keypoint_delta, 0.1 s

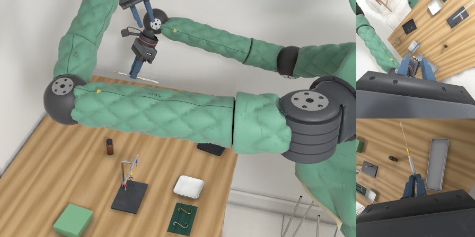R -132 1041 1536, -38 89 -27, -34 14 93, 7. L -79 768 1429, 31 95 1, -88 29 -38, 30. Camera 2053, 2 63 78, 100 -3 0

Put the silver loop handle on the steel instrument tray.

R448518507536523541547519530 L500500500499500500499500500
